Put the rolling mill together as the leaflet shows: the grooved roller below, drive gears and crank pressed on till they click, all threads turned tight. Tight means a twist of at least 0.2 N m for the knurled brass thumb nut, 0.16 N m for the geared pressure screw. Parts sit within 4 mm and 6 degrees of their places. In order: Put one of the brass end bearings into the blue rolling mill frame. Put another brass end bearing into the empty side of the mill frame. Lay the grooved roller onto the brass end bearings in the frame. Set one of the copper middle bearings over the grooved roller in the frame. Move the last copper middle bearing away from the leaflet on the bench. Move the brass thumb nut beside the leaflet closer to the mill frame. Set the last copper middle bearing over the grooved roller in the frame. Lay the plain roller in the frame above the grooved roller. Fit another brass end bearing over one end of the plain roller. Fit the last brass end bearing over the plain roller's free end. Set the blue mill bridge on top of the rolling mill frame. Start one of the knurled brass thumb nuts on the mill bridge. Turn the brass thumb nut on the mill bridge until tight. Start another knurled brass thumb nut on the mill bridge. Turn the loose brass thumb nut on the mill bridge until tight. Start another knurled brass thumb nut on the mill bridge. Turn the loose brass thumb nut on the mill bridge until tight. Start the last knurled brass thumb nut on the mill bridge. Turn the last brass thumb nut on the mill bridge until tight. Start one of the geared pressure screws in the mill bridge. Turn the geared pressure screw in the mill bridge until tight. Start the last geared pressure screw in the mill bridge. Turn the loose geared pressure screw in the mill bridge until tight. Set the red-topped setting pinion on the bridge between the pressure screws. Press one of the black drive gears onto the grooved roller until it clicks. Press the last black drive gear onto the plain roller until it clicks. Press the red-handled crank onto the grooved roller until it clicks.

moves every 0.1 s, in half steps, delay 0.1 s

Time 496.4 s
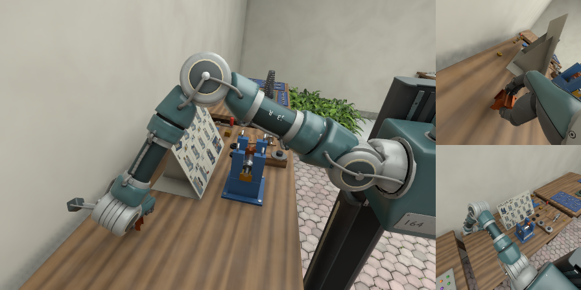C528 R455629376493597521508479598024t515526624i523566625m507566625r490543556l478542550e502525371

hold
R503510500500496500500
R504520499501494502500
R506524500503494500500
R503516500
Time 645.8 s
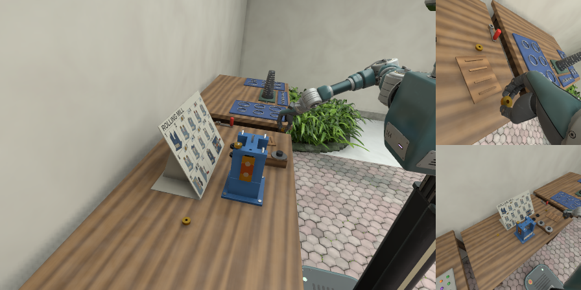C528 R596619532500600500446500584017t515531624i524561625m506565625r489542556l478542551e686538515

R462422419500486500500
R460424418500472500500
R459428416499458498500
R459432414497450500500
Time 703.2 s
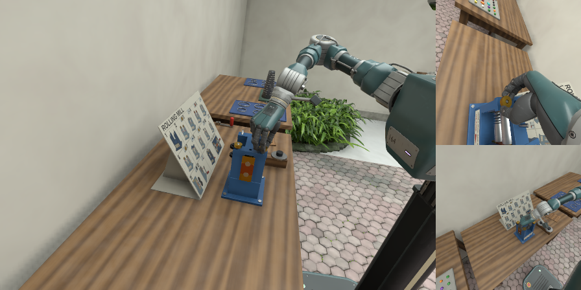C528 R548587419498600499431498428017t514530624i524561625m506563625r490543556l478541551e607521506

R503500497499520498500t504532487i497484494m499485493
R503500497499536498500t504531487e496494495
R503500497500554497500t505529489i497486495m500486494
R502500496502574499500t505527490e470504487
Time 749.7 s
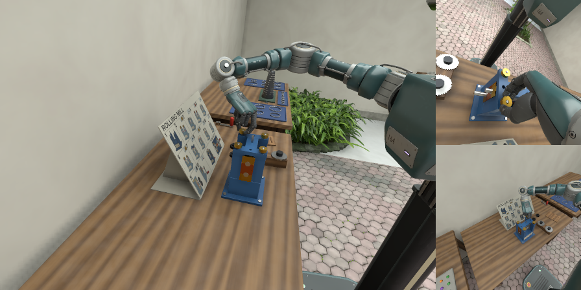C528 R534587451499600499576500435016t516531624i523562624m505563624r490543556l478541551e586527493

R502496493498614501500
R500496494498614501500
R500498494498612501500e590490549
R499498496498606501500
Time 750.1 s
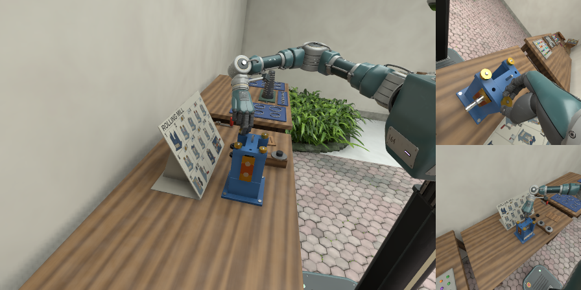C528 R534587450499600499508499400016t514531624i523561624m505563624r490543556l478541551e603527505

R500498497498600501500
R500498497498576501500t502531487i498486495m501483493
R499496498498540501500
hold
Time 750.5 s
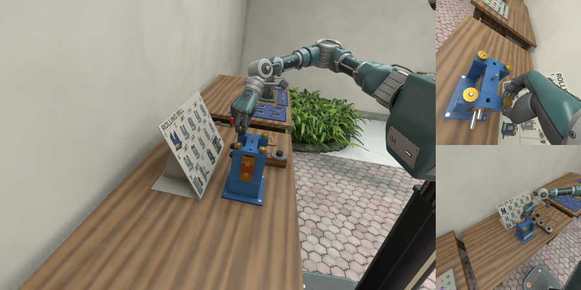C528 R535587450499600498444498417016t513531624i523561624m505564624r490543556l478541551e616524510

R499498498
Rt504529488i498488495m498484492
R500498500500498500500t502515495i499494498m499491497
R500498500500496500500t500501500i500500501m500499500
R500498500501488502500t500499500i500501500m501501500
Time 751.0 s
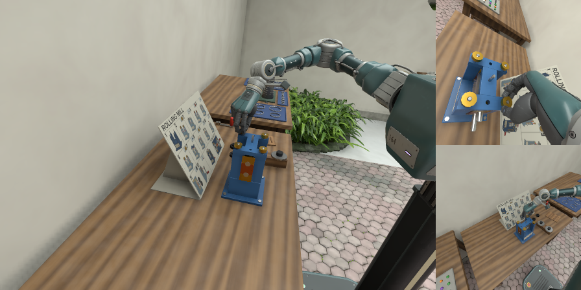C528 R534587450499600498440497420016t512531624i523560624m507564625r490543556l478541551e617524511

R500498500501474502500t500499500i500501500m501502500
R500500500502448499500t499499499i500502499m500502499
R500498500502416499500t499498500i500502500m500503500
R499498498500392500500t500493500i500507500m499507500r500499502l500500502
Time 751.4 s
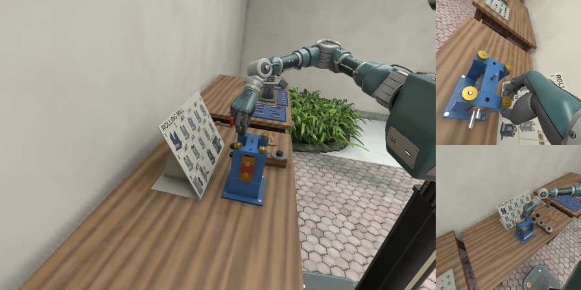C528 R534587450498600498455498411022t513528624i524564625m508567625r490543556l478541551e614525510

R499496496500384500500t502494500i500508500m499506500r500498506l500499503
R499496496500384500500t502496500i500508500m499502500r500499505l501498506
R502496496500384500500i500502500r500499503l500499504
R502496496500386500500r500500502
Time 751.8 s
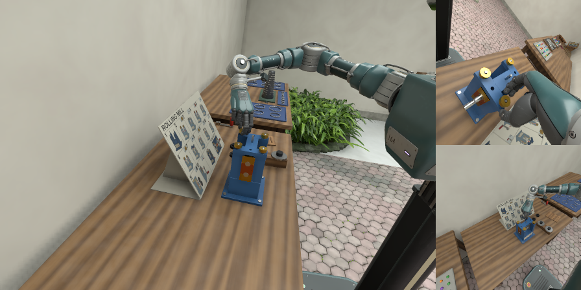C528 R533586450498600499530499405035t514522624i524572625m507573625r490541561l479540554e597528502

R500496497502386499500r500500502l500500502
R500496497503386500500t501500500r500500503e434492433
R500498494503384500500e448468434
R502496496503384500500r500500502l500500502e459450438
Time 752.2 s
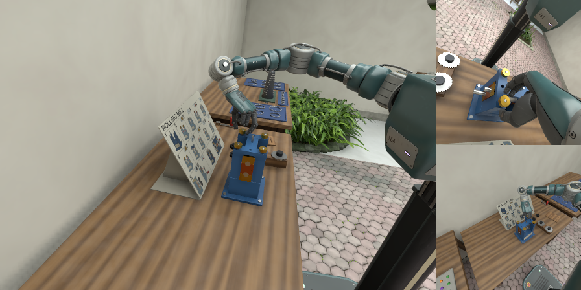C528 R533586450499600497590500456034t514522624i524572625m506571625r490541563l478540557e583528489

R502496496503386500500e472446447
R503498497501386502500r500499501e487452464
R503498497501386502500r500499501l501499501e496450471
R503498497503386500500
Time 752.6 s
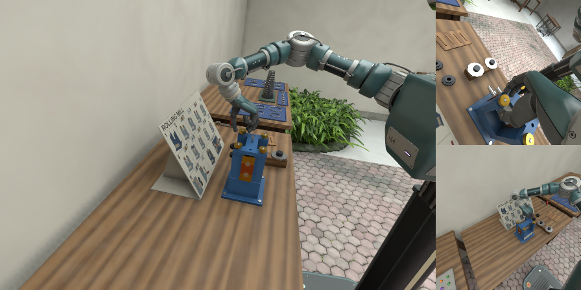C528 R533586449499600498594502534034t515522624i524572625m506571625r490541565l478540559e577518479

R503498497503386500500e513464499
R503500497501388502500
R503500497501388502500
R505500496501388502500
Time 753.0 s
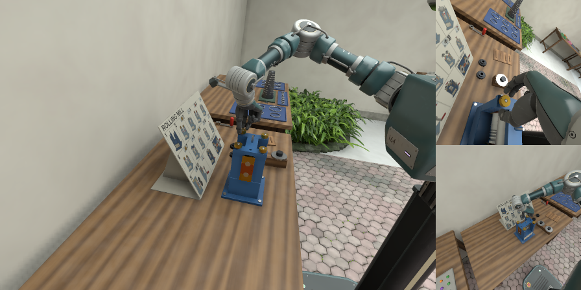C528 R533586449499600498540502592034t515522624i524572625m506571625r490540566l479539560e579509478

R503500497501386502500
R504500499500386500500
R504502499503386500500
R504502499503386500500e581536581
